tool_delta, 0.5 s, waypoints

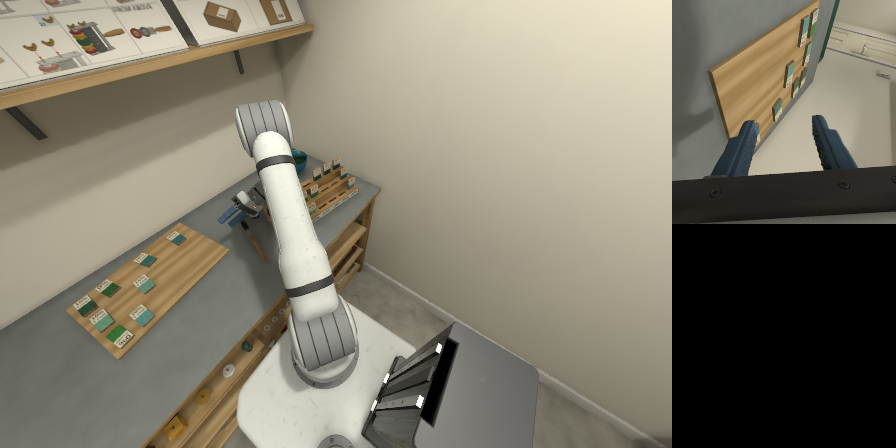R -385 601 519, -75 39 -54, -9 -86 -50, 52. Base. Camera 1574, 0 76 65, 100 0 0

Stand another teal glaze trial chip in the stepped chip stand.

R476525613484564390500 B500500500
